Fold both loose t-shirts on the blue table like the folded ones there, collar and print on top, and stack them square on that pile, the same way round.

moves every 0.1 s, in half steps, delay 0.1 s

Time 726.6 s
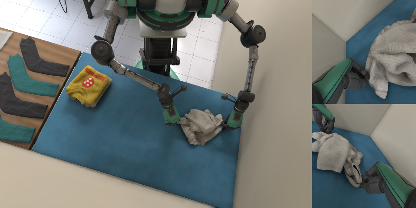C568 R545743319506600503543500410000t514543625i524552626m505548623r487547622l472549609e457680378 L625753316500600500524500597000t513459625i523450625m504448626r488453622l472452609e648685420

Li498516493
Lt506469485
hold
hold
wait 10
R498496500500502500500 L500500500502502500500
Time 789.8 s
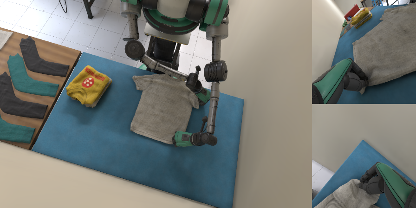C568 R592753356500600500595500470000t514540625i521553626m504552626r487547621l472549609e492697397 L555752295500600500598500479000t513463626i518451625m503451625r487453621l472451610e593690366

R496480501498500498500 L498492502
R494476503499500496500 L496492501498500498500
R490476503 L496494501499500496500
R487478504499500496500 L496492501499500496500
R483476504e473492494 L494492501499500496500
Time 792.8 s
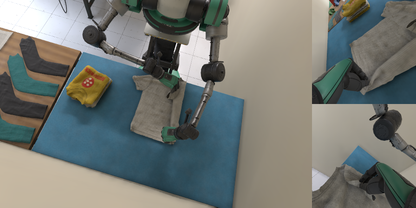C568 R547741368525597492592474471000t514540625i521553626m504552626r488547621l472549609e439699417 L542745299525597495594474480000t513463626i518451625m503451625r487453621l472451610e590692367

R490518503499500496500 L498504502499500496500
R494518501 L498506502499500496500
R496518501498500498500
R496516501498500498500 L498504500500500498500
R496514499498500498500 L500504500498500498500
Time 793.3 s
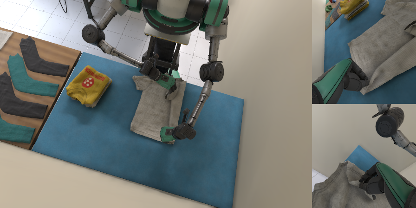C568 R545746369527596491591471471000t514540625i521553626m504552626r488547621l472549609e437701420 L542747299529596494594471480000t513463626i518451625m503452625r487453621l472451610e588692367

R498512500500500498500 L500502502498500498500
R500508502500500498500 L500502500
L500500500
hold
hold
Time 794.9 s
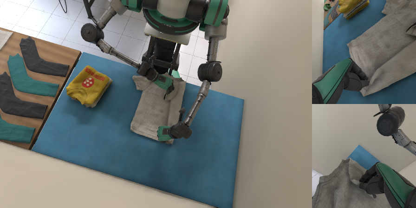C568 R542749369529595490591469471000t514540625i521553626m504552626r488547621l472549609e435702423 L538748300530595494593469480000t513463626i518451625m503452625r487453621l472451610e586692367

hold
L500500500
hold
Rt503520492i499488495m500495497r500502500l500502501 L500498500t504477491i502511495m501502498r500498501l500498500
R500498500502500502500t501505497i500499499m500504499r500509501l498508502 L500496500502500502500t503490496i503500499m501494500r499491501l499493501
R500498500501500504500t501489499i500514500m500513499r499519501l499517501 L500496500501500504500t502506498i502486501m500484500r500484501l499483500
R500498500501500506500t501483500i500516500r500522501l500518500 L500498500501500506500t501512499i501483501m500484501r500483500l500483500
R498500502501500506500t500481500i500516499m500514500r500514499l501513499 L500500500501500506500t501515501i500484500m500487501l501489499
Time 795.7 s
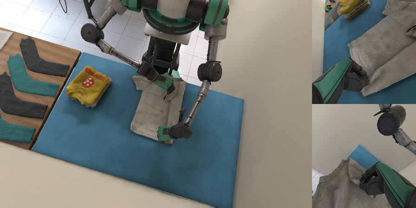C568 R542748369528596491591471471002t515540624i521556626m504557625r487556622l471558610e435702422 L538748300529596494594471480000t514461624i521446625m504445624r487444622l471443610e586692367

R498500502501500506500t500490500i500507499r501506499l501507499 L500498502501500506500t500509500i500492499r500494499l501493499
R496500501501500504500m500504500l501504499 L500498502501500504500t500503500i500498499
R495498503501500504500m500501500r500501500 L498498502501500504500
R496498501501500506500i500499500 L498498500501500506500r500499500
R496498501501500506500 L498498502
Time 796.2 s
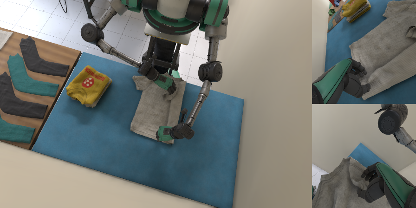C568 R541748370523597492593476471033t515523624i521571625m504570625r488570622l472572609e435701421 L538748300524597496595476480028t515475624i521432625m504432625r487432621l472430609e587693367

R496500501501500504500t500501500 L498498502501500504500
R495500503501500504500 L498498502501500506500
R494500503503500505500 L498498502501500506500
R494498501503500506500 L498500502501500504500
R494498501501500506500 L496500499501500504500
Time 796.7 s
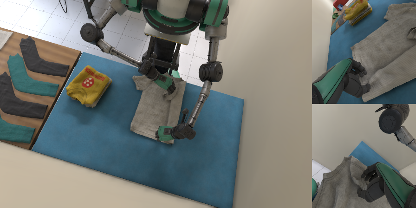C568 R540748370518598494594481470032t515523624i521570625m504570625r487571622l472572609e435700421 L537747300519598497596481479028t515475624i521432625m504432625r487432621l472429609e588693367

R492500503501500506500 L494500501501500506500
R489500505501500506500 L492498503501500508500
R487498504501500506500 L492498503501500506500
R485498504503500506500 L490498503501500506500
R483500506503500506500 L485500504501500506500
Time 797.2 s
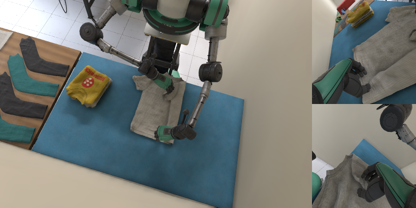C568 R536748371512599496595487470032t515523624i521570625m504570625r487571622l472572609e435698420 L535748301513599498597487479028t515475624i521432625m504432625r487432621l472429609e587694368

R481500505501500506500 L483502506501500506500
R479500505501500506500e490484503 L481500507501500506500
R479498505501500506500 L481500507501500506500
R479498507503500506500 L481500505501500508500
R481500507503500506500 L481502505501500508500
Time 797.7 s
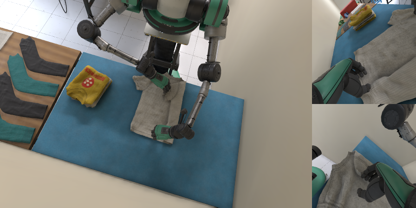C568 R531748372507600497595493470032t515523624i521570625m504570625r487571622l472572609e432695421 L530748302508600499597492479028t515475624i521432625m504432625r487432621l472429609e586695368

R481500505503500506500 L481500505501500506500
R481500505501500506500 L483500506501500506500
R481500505501500506500 L485500504501500506500
R483498506501500506500 L485498504501500506500
R485496504 L485494504
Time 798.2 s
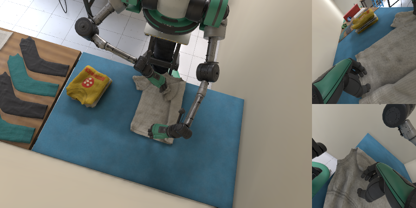C568 R525748374501600499595499470032t515523624i521570625m504570625r487571622l472572609e430693423 L525748304501600500598500479028t515475624i521432625m504432625r487432621l472429609e584696369

R485492504 L485492504500500502500
R485486504 L487486504500500502500
R487482504 L487482506
R487478504 L489478507502500502500
R487474504 L489476505
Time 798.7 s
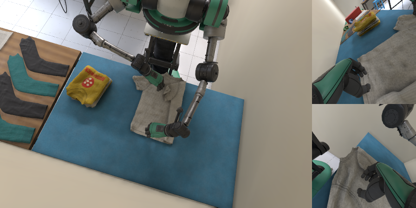C568 R522746375500600499595500469032t515523624i521570625m504570625r487571622l472572609e428691425 L521745305498600500598502479028t515475624i521432625m504432625r487432621l472429609e584696369

R487470504 L488470502499500504500
R487468504 L487468504
R487468504 L489468505
R489466505 L489466505502500502500
R489464505 L489464505e505488495
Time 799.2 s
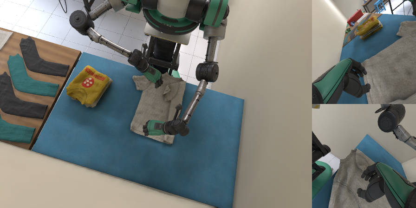C568 R518738376500600499595500469032t515523624i521570625m504570625r487571622l472572609e425688427 L518738306496600501598504479028t515475624i521432625m504432625r487432621l472429609e584695369

R492472503 L491472505
R496486501 L496486501
L498494500500500502500
hold
hold
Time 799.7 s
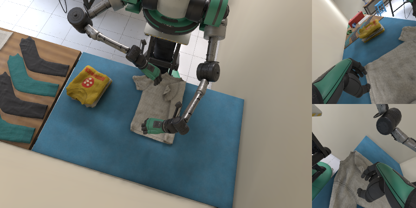C568 R517732377500600499595500469032t515523624i521570625m504570625r487571622l472572609e423685428 L516732306495600501598505479028t515475624i521432625m504432625r487432621l472429609e585694368

R494500503 L494500503
R487500506 L487500506
R482500510 L481500507500498498500
R479500509 L479500505
R476500511 L479500505
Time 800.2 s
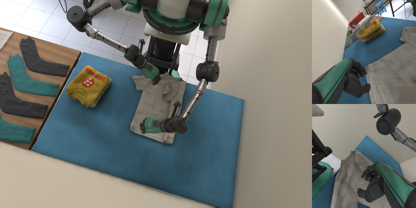C568 R514732378500600499595500469032t515523624i521570625m504570625r487571622l472572609e421684432 L513732308495600501598505480028t515475624i521432625m504432625r487432621l472429609e583693368

R476502511 L477502507498500498500
R476504511 L475502509498498498500
R476504511502498500500 L475502509
R474504513 L475504509500498498500
R476504513 L475504507
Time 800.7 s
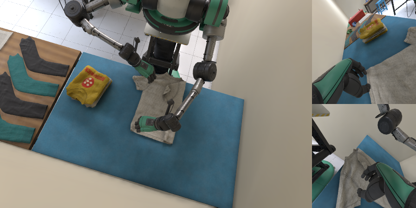C568 R508733380500600500595500470032t515523624i521570625m504570625r487571622l472572609e418683437 L507733309497600501598503481028t515475624i521432625m504432625r487432621l472429609e580693368

R476506511 L477506507500498498500
R477506509 L477506509498498498500
R479508509 L477508507
R481508509e491488521 L479508505500498498500
R483510508 L481508505500498498500
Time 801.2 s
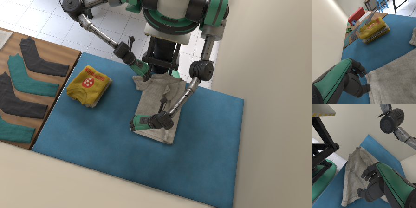C568 R501735383500600500595500470032t515523624i521570625m504570625r487571622l472572609e416682444 L501735311499600500598501482028t515475624i521432625m504432625r487432621l472429609e575693369

R485512508 L483508506
R485516508 L485514506
R487518506 L485518506
R489520505 L487522504
R489522505 L490524503
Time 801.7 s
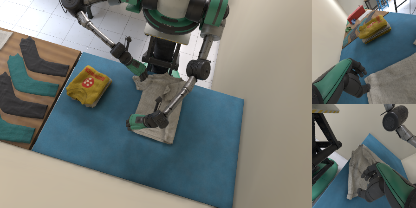C568 R497739386500600500595500470032t515523624i521570625m504570625r487571622l472572609e415681449 L496739313500600500599500483028t515475624i521432625m504432625r487432621l472429609e571692370

R491524505 L489524505
R494522503 L492522503
R495518503 L494520501
R498514502 L496516501
R498508502 L498508502
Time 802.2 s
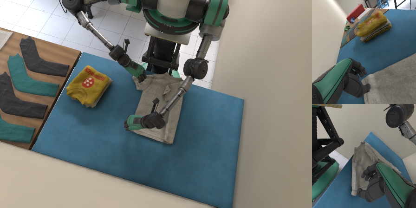C568 R495745387500600500595501470032t515523624i521570625m504570625r487571622l472572609e414682451 L494745313500600500599500483028t515475624i521432625m504432625r487432621l472429609e568693371

hold
L500500500
hold
hold
R500504500 L500502500e506496497
R500508500 L500506500e506494497
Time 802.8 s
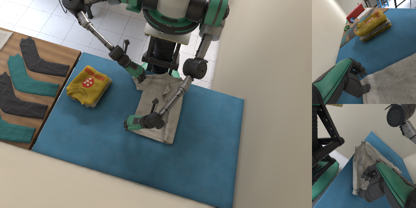C568 R494746387500600500595501470032t515523624i521570625m504570625r487571622l472572609e414682451 L493746313500600500599500483028t515475624i521432625m504432625r487432621l472429609e567693372

R502510500 L500508500e502496498
R502512500 L500510502e500498500
R500514500 L500512502e498498500
R500516500 L500512500e498498500
R500516500 L500514500e496498501
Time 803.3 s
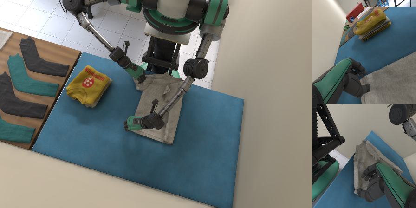C568 R495749387500600500596501470032t515523624i521570625m504570625r487571622l472572609e415683450 L493748314500600500599500483028t515475624i521432625m504432625r487432621l472429609e568692371

R500514500 L500514500e496498501
R500514500 L498512502e496496501
R500514500 L500512502e496496501
R500510500 L500510500e496496501
R500508500 L500506498
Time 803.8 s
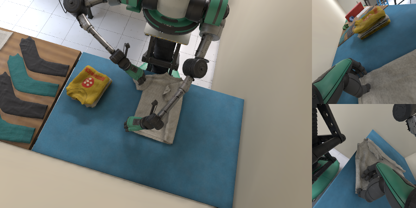C568 R495753387499600500596501470032t515523624i521570625m504570625r487571622l472572609e415684450 L493752314500600500599500483028t515475624i521432625m504432625r487432621l472429609e567691371

L500504500
R500506500i500501500 L500504500
hold
R500506500500500498500 Lt500499500
hold
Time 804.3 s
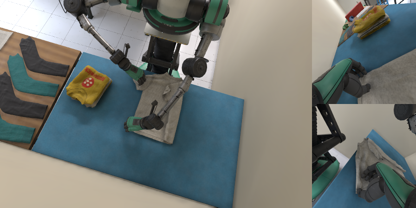C568 R495753387499600500596501470032t515523624i521570625m504570625r487571622l472572609e415685450 L493753314500600500599500483028t515475624i521432625m504432625r487432621l472429609e566690371

Rt499500501
Rm500501501
hold
Rt500503500i500499500m500498500r500497500l500497500 Lt500498500i500502500m500503500r500502500l500503500
R502506500t500506500i500496500m500495500r500495500l500495500 L502504498t500496500i500504500m500505500r500505500l500505500
Rm500495500r500495500l500495500 L504504499m500505500l500505500
R506508499t500507499i500496500m500495500r500495500l500495500 L506504497t500496500i500504500m500505500r500505500l500505500
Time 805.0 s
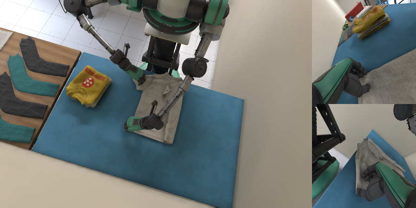C568 R495753387500600500595500470030t515524625i521569625m504569625r487568622l472570609e415685450 L493753314500600500599500483025t515474624i521434625m504434625r487434621l472432609e566690371

R506508499t500507499i500496500m500495500r500495500l500495500 L506504497t500496500i500504500m500505500r500505500l500505500
R506508499i500496500m500495500r500495500l500495500 L506504499t500496500i500504500m500505500r500505500l501505500e513500496
R506506499t501500500i500496500m500495500r500495500l500495500 L506504499t499496500i500504500m500505500r500505500l501505500
R506506499i500496500m500495500r500495500l500495500 L506504497t500496500i500504500m500505500r500505500l500505500
R506506499i500496500m500495500r500495500l500495500 Lt500496500i500505500m500505500r500505500l500505500
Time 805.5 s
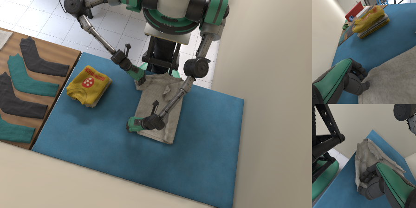C568 R496753386500600500596500470017t514529624i521562625m504560625r487560622l472561609e416685448 L495753313500600500599500483011t515467624i521440625m504443625r487442621l473441609e568690370

R506506499i500496500m500495500r500495500l501495500 L504504499t499496500i500505500m500505500r500505500l500505500
R506506499i500496500m500495500r500495500l501495500 L506504499t499496500i500505500m500506500r500505500l500505500
R506506499i500496500m500495500r500495500l500495500 L508504497t499495500i500506500m500506500r500505500l500505500
Ri500496500m500494500r500495500l500496500 Lt500495500i500506500m500506500r500505500l500505500
R504506501i500496500m500494500r500494500l500495500 L504504499t500494500i500507499m500504499
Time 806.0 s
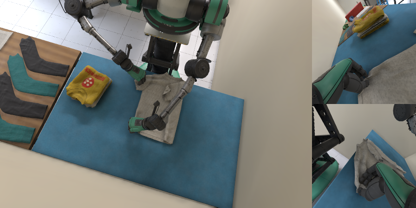C568 R498753386500600500595500470013t515526625i521556625m504553626r487553622l472554609e416686447 L496752313499600500599501483001t515464625i521446626m504449626r487449622l472448609e569691370

Ri500496500m500495500 Lt500493498i500505498
Ri500496500 Lt501484495i499509497m501506497
Ri500496500 Lt502477491i498513495m501508496
Rt500505500 Lt502475490i498514494m501509495
Rt501513498i499496499m500498499
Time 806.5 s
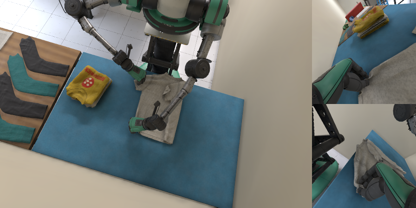C568 R498753386500600500596500470007t515526625i521550626m504547626r487547622l472549609e416686447 L496752313499600500599501483000t515463625i521449626m504450627r487453622l472451609e570691370

Rt502521495i499493497m501496498
Rt503524492i499491496m501495497
hold
hold
R500500500502500500500t502519493 L502504498
R500494500502500502500 L504502499500500502500
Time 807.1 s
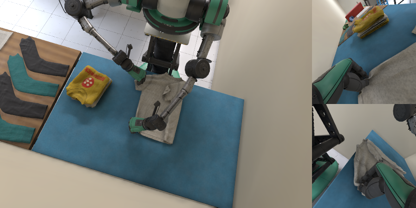C568 R498753386500600500596500470000t515534624i521548625m504546625r487547622l472549609e416686447 L496752313499600500599501483000t515463625i521448626m503450626r487453622l472451609e570691370

R502486500 L504498499
R504480501502500502500 L504496499502500502500
R506478499501500504500 L502494500501500504500
R508478497 L502492500
R510476497501500504500 L506492499501500504500
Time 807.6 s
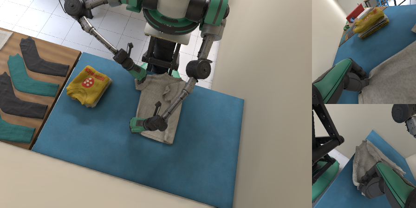C568 R499750386498600501595502470000t516535624i521548625m504546625r487547622l472549609e416685446 L497752313497600501598503483000t515463625i521448626m503450626r487453622l472451609e572692370

R514474498 L506490499501500504500
R519474497501500504500 L508492499501500504500
R521474495501500504500 L510492499499500504500
R523472493501500504500 L512492498501500506500
R527472492501500504500 L513490496501502506500
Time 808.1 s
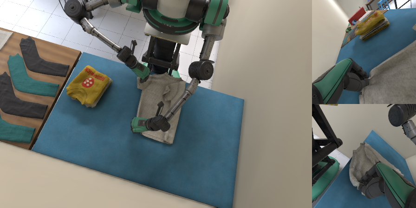C568 R504742384494600502595506470000t516535624i521548625m504546625r487547622l472549609e418685439 L499749312493600501598507483000t515462625i521448626m503450626r487453622l472451609e577693369

R531474492501500504500e514494460 L513490496501502506500
R536474491501500504500 L515490496
R540474491501500506500 L517490496501500504500
R542476490 L517490496501500506500
R544480488501500504500 L519492495501500506500
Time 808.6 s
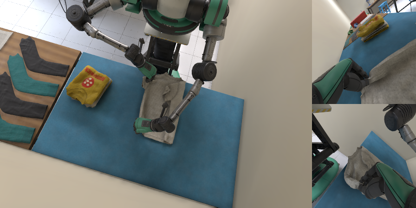C568 R512736382490599504595511470000t516535624i521548625m504546625r487547622l472549609e422684430 L502747311489599502598512482000t515462625i521448626m503450626r487453622l472451609e580694368

R546482486501500506500 L519494495501500506500
R548484487501500506500 L519494495501500506500
R550488487501500504500 L521494495501502506500
R550492487501500504500 L521494495501502506500
R550496489501500504500 L521496495501500504500
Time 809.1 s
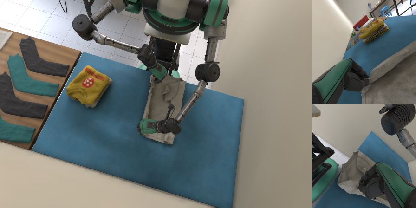C568 R524731378485599505594516470000t516535624i521548625m504546625r487547622l472549609e432685416 L506745310483598503597518482000t515462625i521448626m503450626r487453622l472451609e585695368

R548498489501500504500 L521498495501500504500
R546500488501500504500 L519500495501500506500
R544504488499500504500 L519500495501500506500
R544508488499500504500 L517500496501502506500
R540510489501500504500 L517500496
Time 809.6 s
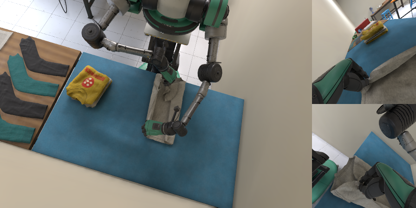C568 R538732374480598506593521471000t516535624i521548625m504546625r487547622l472549609e447686403 L512745308477597505595523482000t515462625i521448626m503450626r487453622l472451609e588697369

R536514491501500504500 L515504496499500504500
R534516491501500504500e537496481 L513504496501500506500
R531518492501500504500 L512504498501500506500
R525518493499500504500 L510504499501500504500
R521520495499500504500 L510508499501500504500
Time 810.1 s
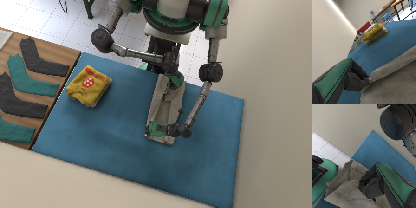C568 R547736372476597508592525471000t516535624i521548625m504546625r487547622l472549609e457686398 L516746307472596506594528481000t515462625i521448626m503450626r487453622l472451609e590697369

R517518494499500504500 L508504497
R515520496 L506504497499500504500
R512520498502500502500 L504504499499500504500
R510520499502500502500 L504506501501500504500
R506518499502500502500 L502506500501502504500
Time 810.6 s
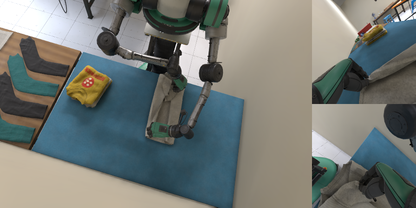C568 R551741370473596509592528471000t516535624i521548625m504546625r487547622l472549609e461687397 L517747307469595506593531481000t515462625i521448626m503450626r487453622l472451609e590698369

R504518499500500502500 L502506500
R502516500499500504500 L500504500500500502500
R502514500 L500502500500500502500
hold
L500500500
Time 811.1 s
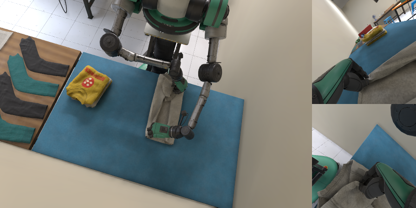C568 R552746370470595509591531472000t516535624i521548625m504546625r487547622l472549609e464689397 L518748306467594507592534481000t515462625i521448626m503450626r487453622l472451609e589698369

hold
hold
R500500500500500498500 Li499513495m501508496
R500500500501500496500t501511496i499498499m500502499r499507501l499506501 L500498500499500496500t502485494i500506497m501501497r500494501l499494501
R500500502499500496500t500497499i500513501m500511499r499516501l498514501 L500498500499500494500t500502498i500490501m500489499r499484501l498486501
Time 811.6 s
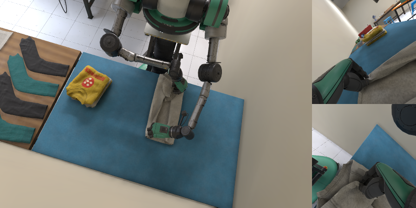C568 R552746370472595509591530472000t516535623i521548625m504547625r487548622l472550609e463689397 L518749306468594507592533481000t515462625i521448626m503450626r487452622l472450609e588698369

R500498502499500496500t500487501i500520501m500523501r499523500l499520501 L500498500499500494500t500514500i500483500m501481500r499480501l499479501
R500498500499500494500t500484502i500522500m500520501r500519500l501519499 L500498502499500496500t499517500i499482500m501485499r501488499l501485500
R500498500499500494500m500515501r501511499 L500498500499500496500i500489499m500489500r501491499l501492499
R500500500499500496500t500496500i500506499l501506499 L502500500501500494500t500505500r501495499l502495499
R500500500499500496500i500501500 L500498500499500494500
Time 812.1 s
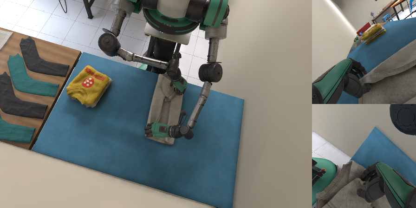C568 R552746370476597508592525471035t515522625i521572625m504571626r487572622l472573609e461690398 L518748306472596506594529480031t515476624i521430626m504431625r487432622l472430610e589697369

R500500500497500494500 L502498500499500496500r500498500
R502500500 L502500500499500496500
R502500498499500496500 L502500500499500494500
R504498501499500494500 L502498500499500494500
R502498500499500494500 L502498500499500496500
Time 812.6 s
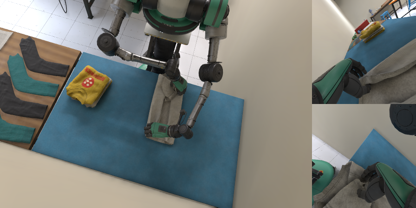C568 R553746370480598506593520471036t516522624i521572626m504572626r487572622l472575609e460691399 L519748306477597505595524480033t515477624i521429625m504430625r487429622l473427609e589697369

R502500500499500496500 L502500500499500496500
R504500499499500496500 L504500499499500494500
R508500497499500494500 L506498497499500492500
R513500496497500494500 L508498497499500492500
R517500496497502494500 L510500497499500492500
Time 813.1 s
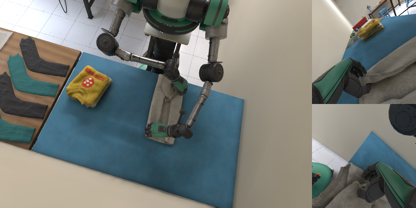C568 R554746370486599505594515471036t516522624i521572626m504572626r487572622l472575609e459692400 L520748306482598504596518480033t515477624i521429625m504430625r487429622l473427609e589696368

R521500495499500494500 L514500498499500492500
R523500493499500494500 L517500496499500494500
R525500493497500494500 L519500497497500494500
R525502493497500492500 L519500497497500492500
R525502493 L519500495499500492500
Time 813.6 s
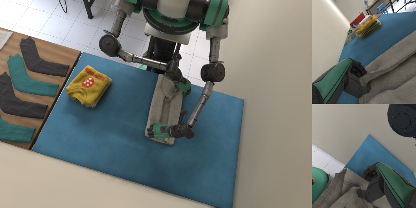C568 R561746368492600503595508470036t516522624i521572626m504572626r487572622l472575609e462695400 L525749305490600502597510480033t515477624i521429625m504430625r487429622l473427609e591695368

R523500493499500494500 L519498495499500492500e509488493
R519500495497500494500 L521500495499500492500
R517502496497500494500e504502499 L521500495499500492500
R513500496497500492500 L519500495499500492500
R506500497499502494500 L519498495497498494500
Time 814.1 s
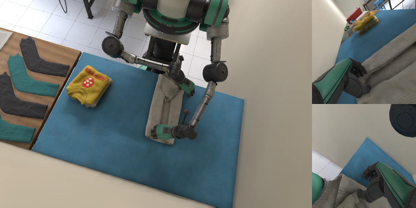C568 R566747366497600501596503471036t516522624i521572626m504572626r487572622l472575609e465696399 L530749303497600501598503480033t515477624i521429625m504430625r487429622l473427609e593693367

R502496498499506496500 L521496497499494496500
R500492498500508498500 L520492499500490498500
R498488498500510500500 L522486501500488500500
R498484498500510500500 L522480503500488500500
R499478496500510500500 L523474505500488500500
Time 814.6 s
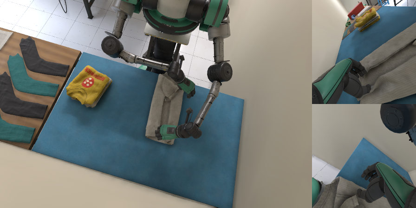C568 R567745365500600501593500464036t516522624i521572626m504572626r487572622l472575609e464696400 L536747302500600500599500487033t515477624i521429625m504430625r487429622l473427609e599693368

R499472494500510500500 L523470509500488500500
R499468496500510500500 L525466512500488500500
R499464496500510502500 L525462512500488500500
R499462494500510502500 L527458512502488500500
R499460494500510500500 L526456514502488500500
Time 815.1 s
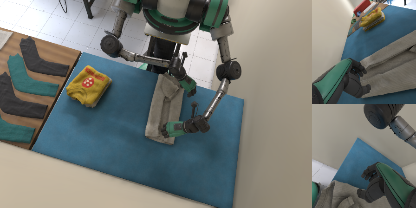C568 R566737364500600500590500456036t516522624i521572626m504572626r487572622l472575609e464694398 L542738305500600500600500499033t515477624i521429625m504430625r487429622l473427609e611694370

R497460494500510500500 L526454514500488500500
R497462494500508500500 L524456514500490500500
R499474496 L515472508502494500500
R500490500500502500500
R500500500
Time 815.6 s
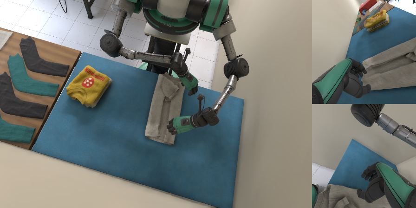C568 R566728362500600500586500450036t516522624i521572626m504572626r487572622l472575609e464690397 L548728308500600500600500507033t515477624i521429625m504430625r487429622l473427609e621691373

L500500500500500500500
hold
B499500500
B491499499
B476497497
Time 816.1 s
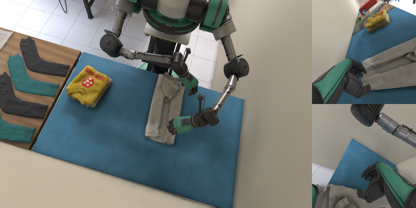C568 R566728362500600500586500449036t516522624i521572626m504572626r487572622l472575609e464690397 L548729308500600500600500507033t515477624i521429625m504430625r487429622l473427609e621691373

B461494496
L500488514 B451493495
B449493494
B454494495
B467496496
